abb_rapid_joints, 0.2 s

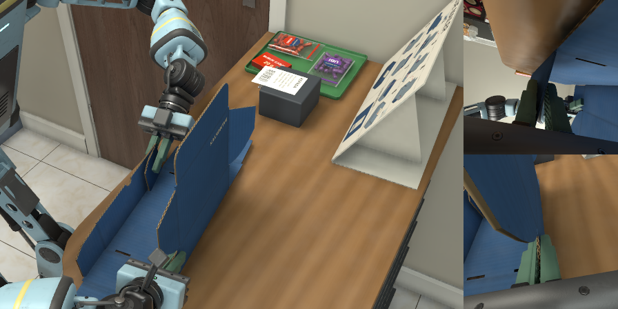R joints 82 34 -63 59 -46 70 -86, 602 -144 61, -1 93 -36, 100 0 -2, 3. L joints 84 50 -83 108 -60 36 -62, 446 65 48, 1 -88 -48, 100 1 1, 11. Torso joints 451. Base. Camera 933 -725 923, -27 68 -68, 93 36 0
T_ROB_R: MoveAbsJ [81.6,34.3,-63.3,59.0,-46.0,69.8,-86.4], vmax, fine, tool0;
T_ROB_R: g_MoveTo 2.7;
T_ROB_L: MoveAbsJ [84.0,50.4,-83.3,107.8,-59.5,35.8,-62.1], vmax, fine, tool0;
T_ROB_L: g_MoveTo 11.0;
Set_torso [451.2];
Set_base [0.0,0.0,0.0];

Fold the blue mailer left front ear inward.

T_ROB_R: MoveAbsJ [81.5,34.5,-63.0,58.8,-46.1,69.7,-87.4], vmax, fine, tool0;
T_ROB_R: g_MoveTo 0.4;
T_ROB_L: MoveAbsJ [85.3,54.6,-81.4,109.6,-58.6,40.9,-64.9], vmax, fine, tool0;
T_ROB_L: g_MoveTo 51.0;
